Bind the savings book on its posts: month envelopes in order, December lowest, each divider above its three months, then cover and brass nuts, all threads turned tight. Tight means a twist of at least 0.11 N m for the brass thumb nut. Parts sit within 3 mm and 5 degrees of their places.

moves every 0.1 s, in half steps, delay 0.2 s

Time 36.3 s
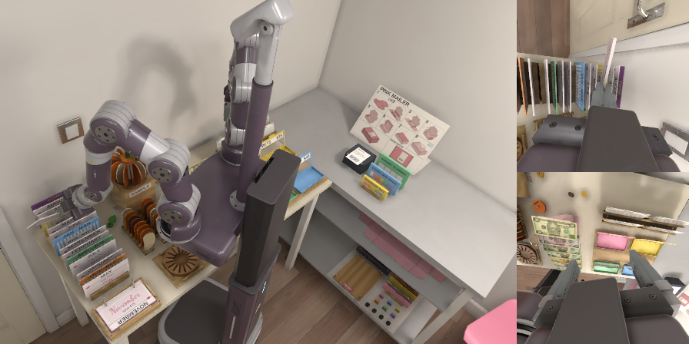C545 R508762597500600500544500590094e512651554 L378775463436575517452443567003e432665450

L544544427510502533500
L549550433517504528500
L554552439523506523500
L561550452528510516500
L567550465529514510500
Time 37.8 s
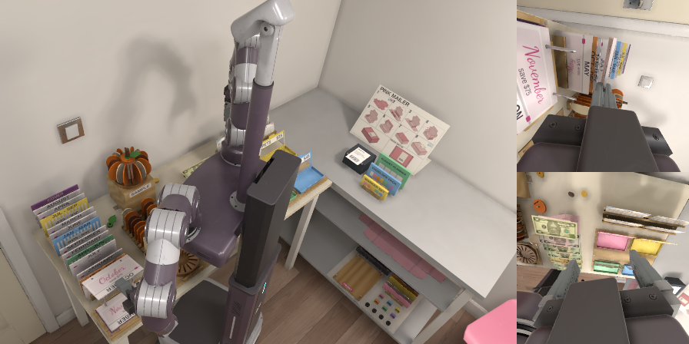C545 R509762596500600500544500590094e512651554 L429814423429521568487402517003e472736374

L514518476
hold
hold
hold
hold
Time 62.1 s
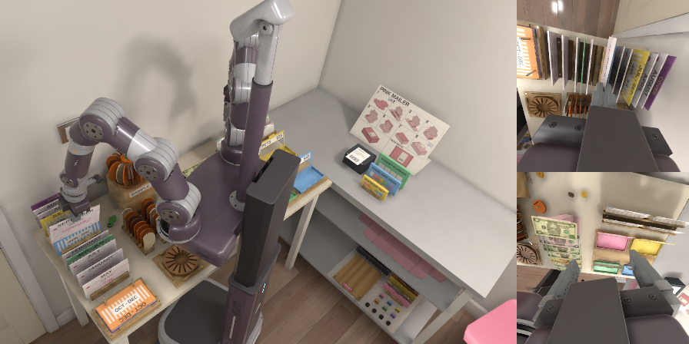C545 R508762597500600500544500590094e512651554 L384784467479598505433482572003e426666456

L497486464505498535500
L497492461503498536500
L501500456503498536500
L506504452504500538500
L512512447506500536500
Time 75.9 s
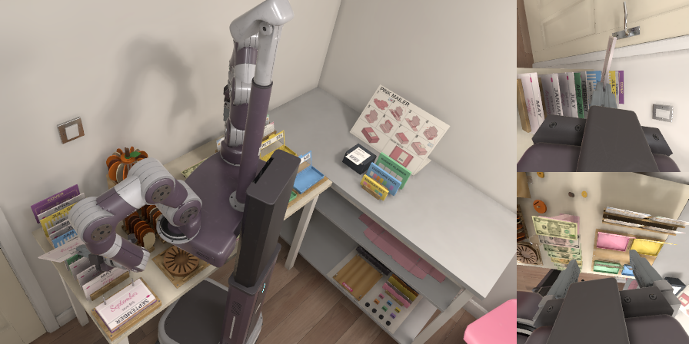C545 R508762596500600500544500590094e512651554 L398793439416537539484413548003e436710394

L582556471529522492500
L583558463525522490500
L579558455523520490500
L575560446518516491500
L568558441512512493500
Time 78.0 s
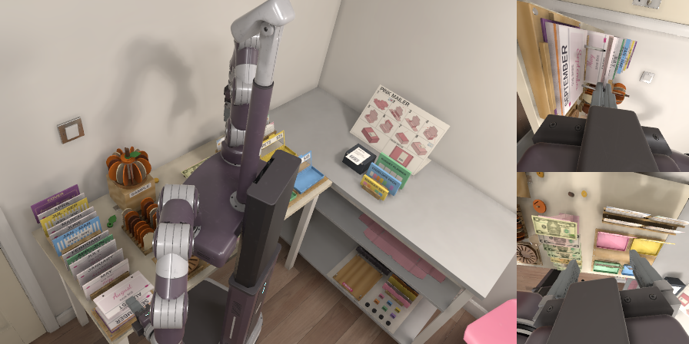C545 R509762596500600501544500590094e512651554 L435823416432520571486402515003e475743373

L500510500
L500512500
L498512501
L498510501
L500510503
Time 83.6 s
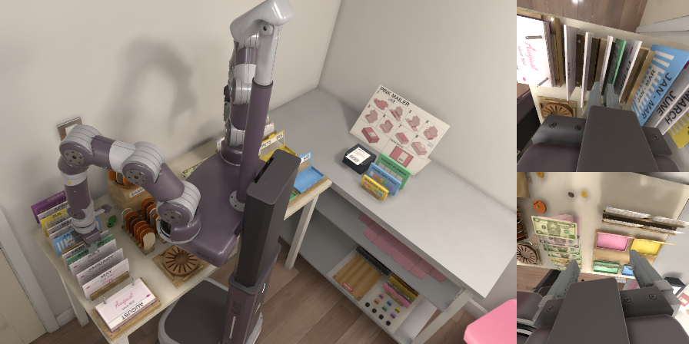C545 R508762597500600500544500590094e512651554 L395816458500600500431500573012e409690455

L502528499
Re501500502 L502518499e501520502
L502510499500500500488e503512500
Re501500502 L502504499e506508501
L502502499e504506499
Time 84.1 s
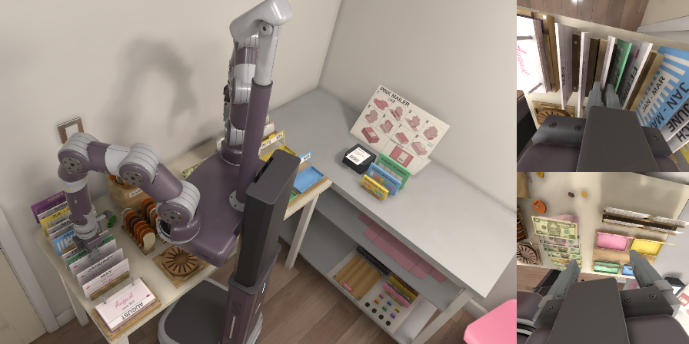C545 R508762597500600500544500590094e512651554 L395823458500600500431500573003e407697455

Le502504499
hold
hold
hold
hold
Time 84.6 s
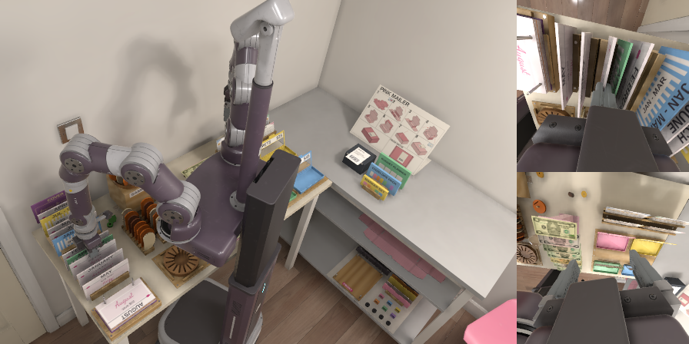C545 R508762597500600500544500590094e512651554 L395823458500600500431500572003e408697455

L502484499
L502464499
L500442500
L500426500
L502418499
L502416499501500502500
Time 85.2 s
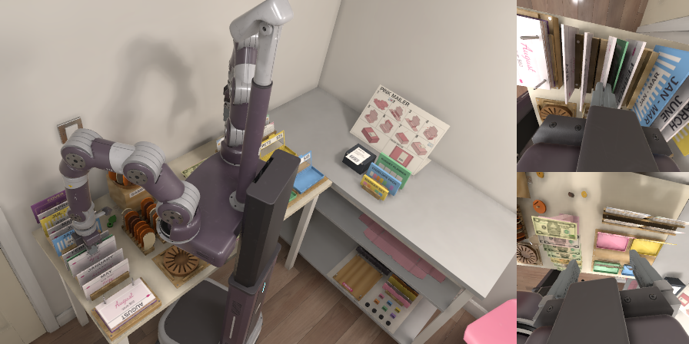C545 R508762597500600500544500590094e512651554 L395813458500600500431500573003e413686454

L496422501501500507500
L490434500502500516500
L489444499504500525500
L488448497506498531500
L485456491505498535500
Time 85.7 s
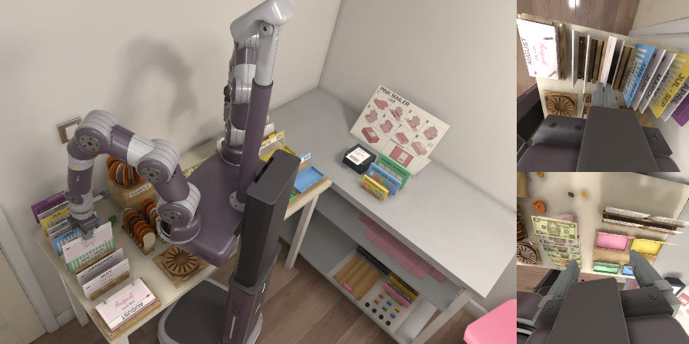C545 R508762597500600500544500590094e512651554 L394793458490600502432492573003e426670452

L485464484504500538500
L485474478504500538500
L486482473504500538500
L488490466504500538500
L490498462504500538500
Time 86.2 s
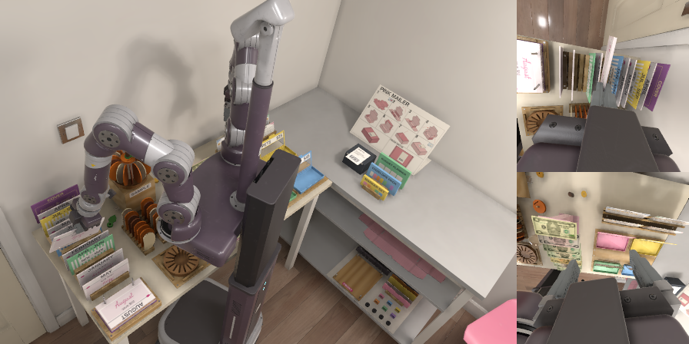C545 R508762597500600500544500590094e512651554 L390783455458590506438466571003e436666448

L496504460505500539500
L504510456507500538500
L511516453511500537500
L518524452514504534500
L528530455519506531500
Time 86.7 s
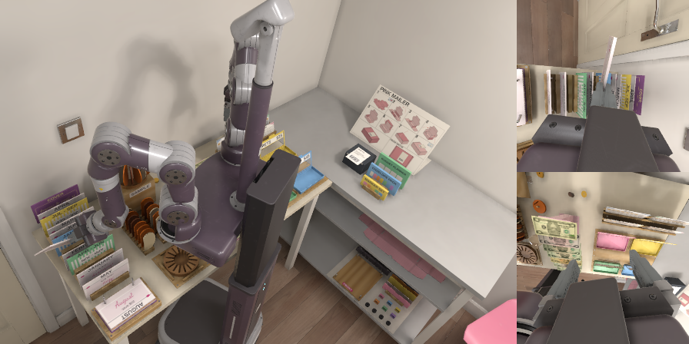C545 R508762597500600500544500590094e512651554 L389784444429569512455443569003e431678435

L536534461524508527500
L544536472529512523500
L552536482532514515500
L557536488533516507500
L562538492532520502500
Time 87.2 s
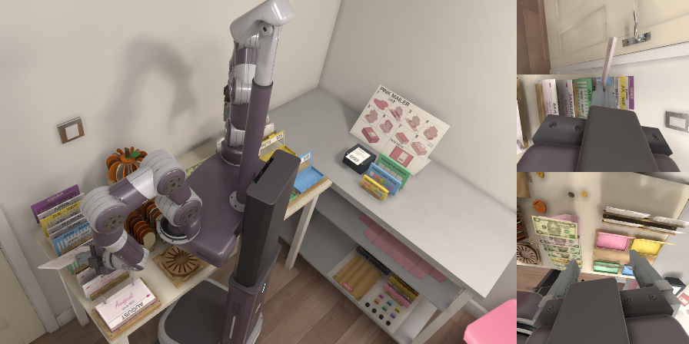C545 R508762596500600500544500590094e512651554 L398794434416544531478420555003e439704401

L567540491531520501500
L570542485530520496500
L575548476529522492500
L578554466527522492500
L576558455522520493500
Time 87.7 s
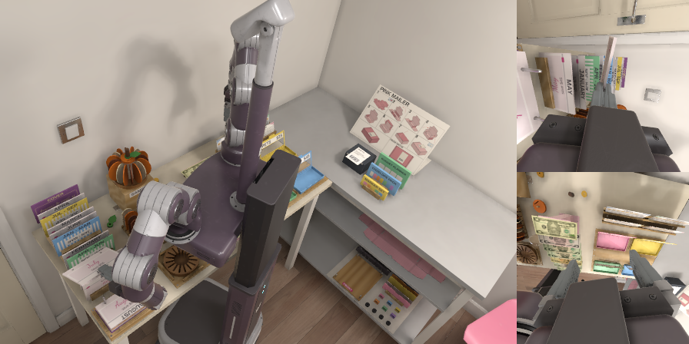C545 R508762596500600500544500590094e512651554 L414803431421530554487407533003e456719384

L567556447518514494500
L551546452511508494500
L533534461505506496500
L513518477
L501506492
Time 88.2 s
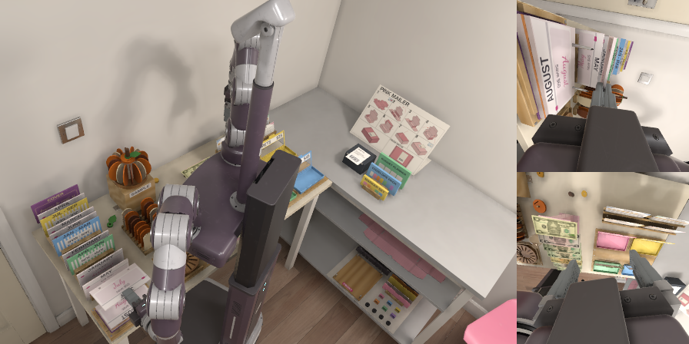C545 R509762596500600500544500590094e512651554 L434818419432520570487402515003e475739376

hold
hold
hold
hold
hold
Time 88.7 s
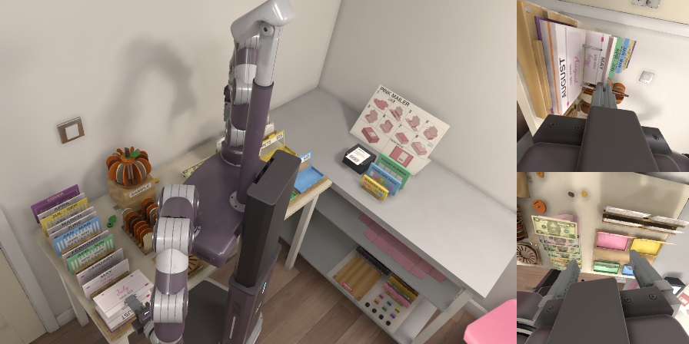C545 R509762596500600501544500590094e512651554 L435820417432521571486402515003e475740376

L497498500
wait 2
L500500500
hold
L498502501
L498506501
L498510501
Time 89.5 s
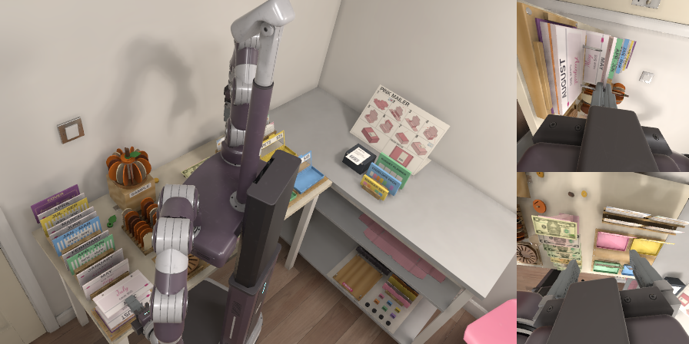C545 R509762596500600501544500590094e512651554 L435820416432521571486402515003e475740376

L500510500
L501510502
L500510503
L498510501
L498510501
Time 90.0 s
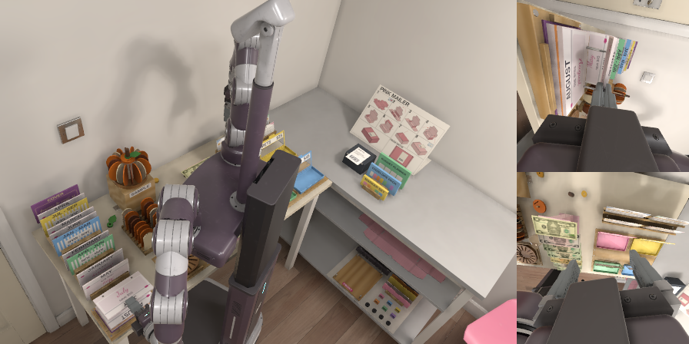C545 R509762596500600501544500590094e512651554 L435823416432521571486402515003e475743376

L498510501
L500510500
L501510502
L500510503
L498510501
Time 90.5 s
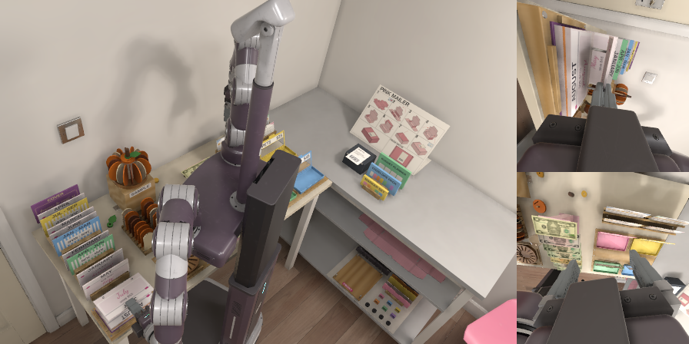C545 R509762596500600500544500590094e512651554 L435826416433521571486402515003e475746376

L498512501
L498512501
L500510500
L501510502
L500510500
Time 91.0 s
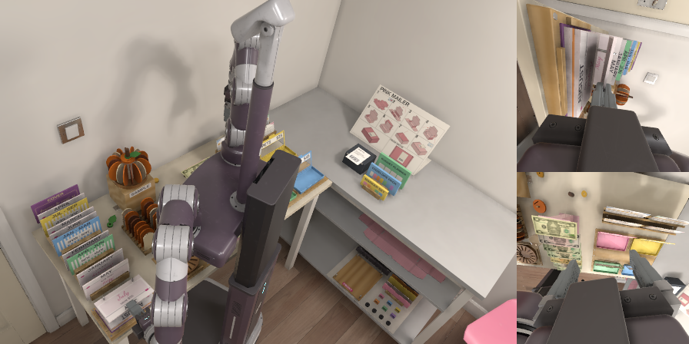C545 R509762596500600500544500590094e512651554 L435829416433521571486402515003e475749377

L498510501
L498510501
L498510501
L500508503500500500510
L500504503500500500509
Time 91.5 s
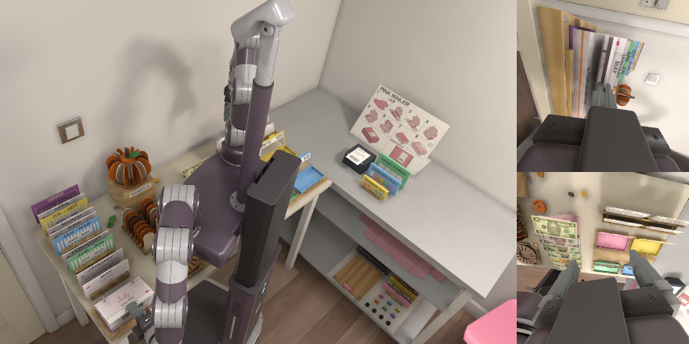C545 R509762596500600500544500590094e512651554 L435832416433521571486402515003e475752378

L500500500
hold
hold
hold
L507496492
L516494485
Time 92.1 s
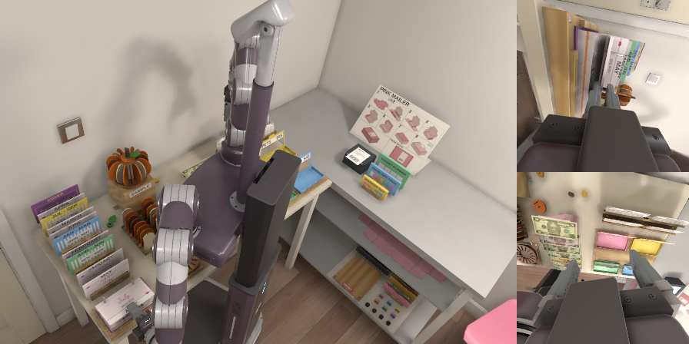C545 R509762596500600501544500590094e512651554 L435833416433521571486402515012e475753378

L519492479
L518490481
L500476503497498500500
L475458527494498499500
L448436544490494500500
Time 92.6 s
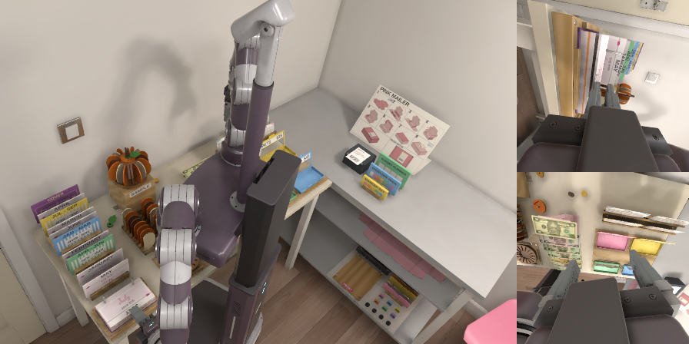C545 R509762596500600501544500590094e512651554 L439831412432521570486402516012e478749377

L427418553482488504500
L412414550475482507500
L405418537469478506500
L407430525465476505500
L412438518462476504500
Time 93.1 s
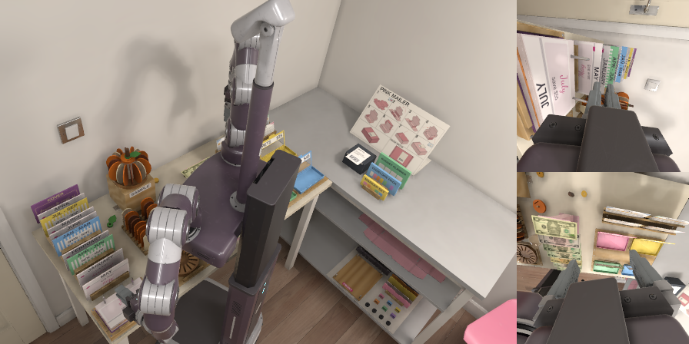C545 R509762596500600501544499590094e512651554 L421812424425530558486406530012e461724380

Re500500500 L418446516462476500500e407416586
L422452518461478495500
L425458534460482485500
L430464553466484476500
L437472578474490467500
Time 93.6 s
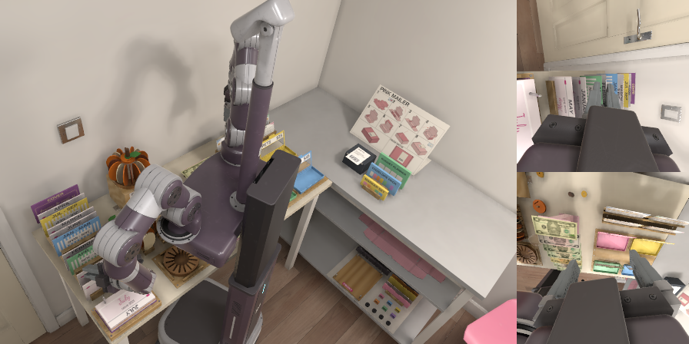C545 R508762596500600501544499590094e512651554 L400798428416546531477420556012e441704398

L446480599483496460500
L456490609491500456500
L466502609495502455500
L473510601497502454500
L475514594497502454500
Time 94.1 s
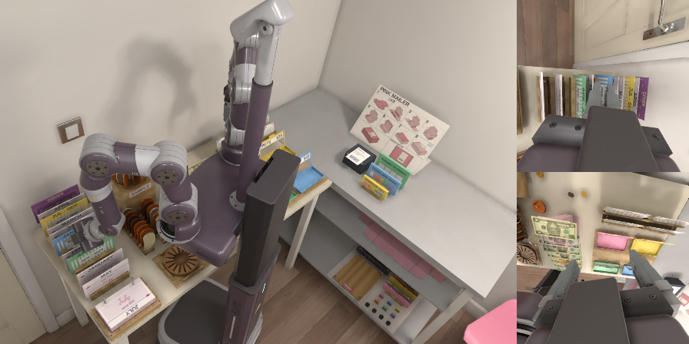C545 R508762597500600500544500590094e512651554 L382792454438578512449449569012e426678448

L474516587497502454500
L471518582494502454500
L458518576490502455500
L452516574486502457500
L454510554490502467500
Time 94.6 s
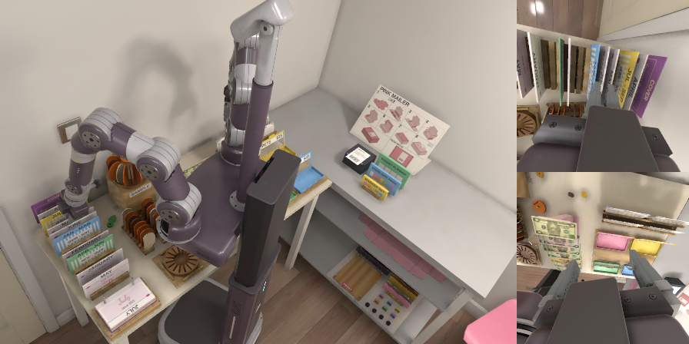C545 R508762597500600500544500590094e512651554 L374796479478597507433479571012e417681464

L462504535494502479500
L478500515497500490500
hold
L502498496
hold
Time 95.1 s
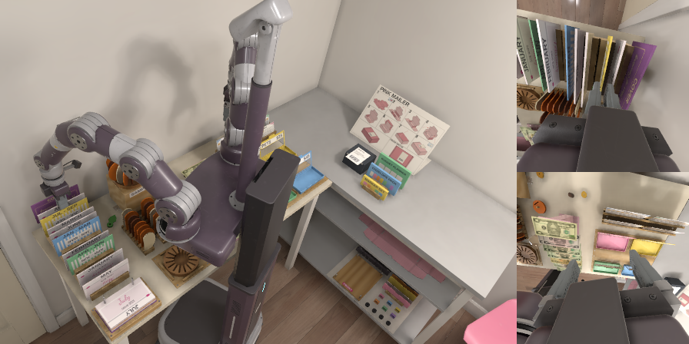C545 R508762597500600500544500590094e512651554 L364798491500600500431500572012e409692471

hold
hold
hold
hold
L503498498
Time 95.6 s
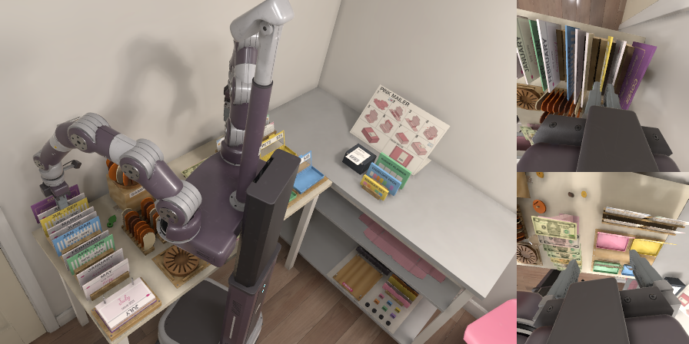C545 R508762597500600500544500590094e512651554 L364798490500600500431500572012e409692471

hold
hold
hold
L500516497
L500534497
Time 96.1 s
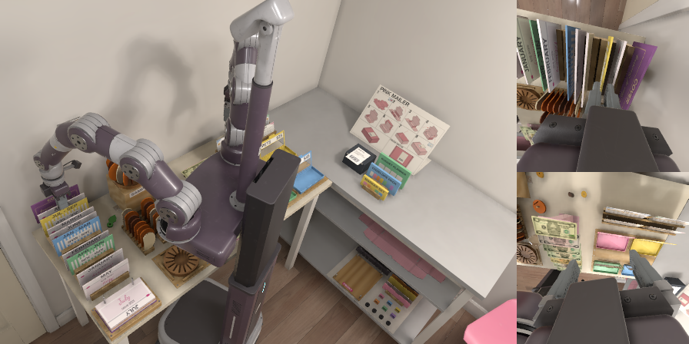C545 R508762597500600500544500590094e512651554 L364798490500600500431500572012e409691471

L500536497
L500528497
L503518498
L503510498500500500488
L502506499
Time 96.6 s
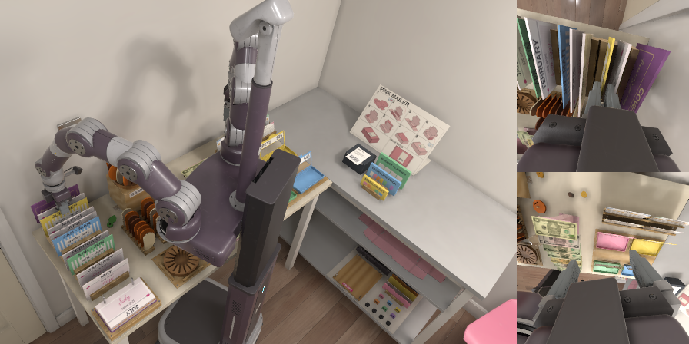C545 R508762597500600500544500590094e512651554 L364806490500600500431500572012e407697471

L502504499
hold
hold
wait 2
L503484498
L502464496
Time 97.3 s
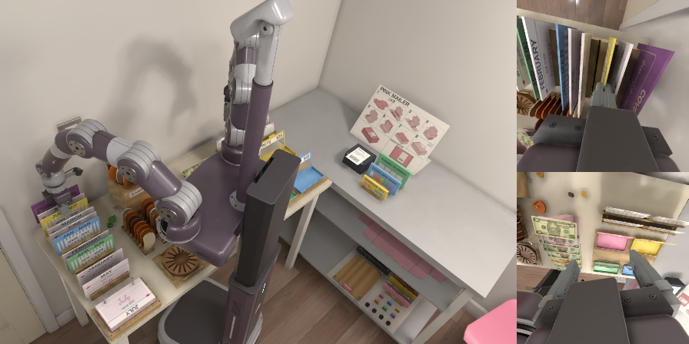C545 R508762597500600500544500590094e512651554 L364807490500600500431500572002e407698472

L502440496501500502500
L505424496502500503500
L506416495505500503500
L505416493508500507500
L504430492507500512500
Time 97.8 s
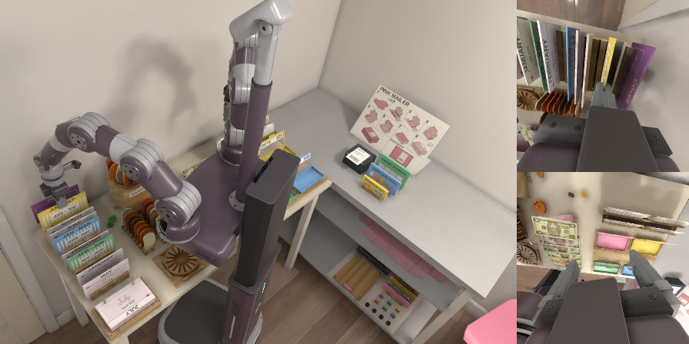C545 R508762597500600500544500590094e512651554 L365793490498600501431497573002e412685469

L503446488509500518500
L507458479509500524500
L515464470508498529500
L525468460508498532500
L530470454507498535500
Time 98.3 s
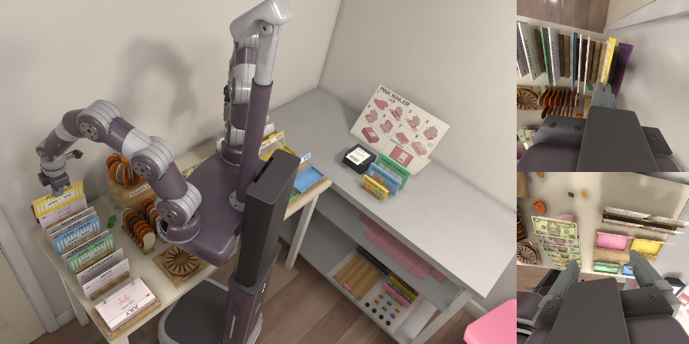C545 R508762597500600500544500590094e512651554 L366778486481598509433480572002e424671462

L529478449506498536500
L526488446506500536500e536480471
L525496442507500538500e522492470
L524504437507498538500e509508470
L527514430507498538500e490524467
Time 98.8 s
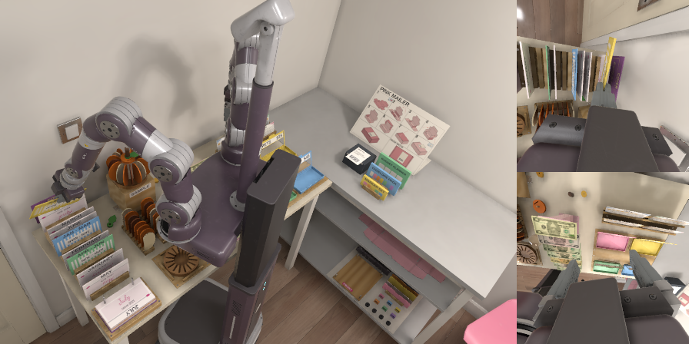C545 R508762597500600500544500590094e512651554 L373772473449584516444453569002e437663453

Re500500497 L530522425505498539500e475544459
L538534422507498538500
L542542421510500535500
L547548424514502530500
L552554431517504525500
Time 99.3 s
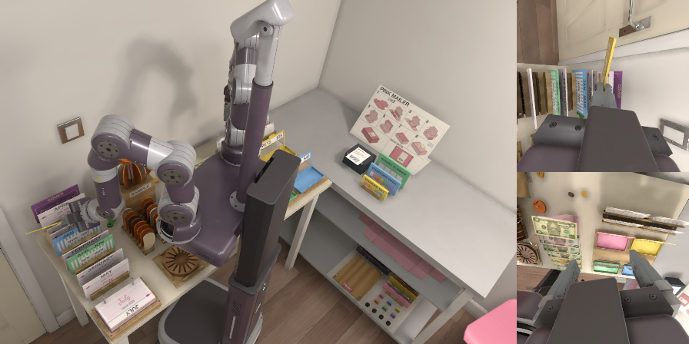C545 R508762597500600500544500590094e512651554 L383779454423560521464432564002e429678438

L560556440523508520500
L568556451528512516500
L573552463530516509500
L574550474532518502500
L577552478533520497500
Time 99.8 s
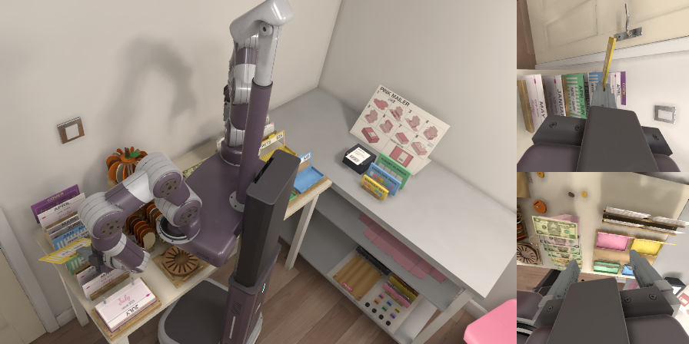C545 R508762596500600500544500590094e512651554 L398794438415537538484414549002e440708398

L579554474531522494500
L580554465525522490500
L581556457523520490500
L577558446520518489500
L568556441515514493500
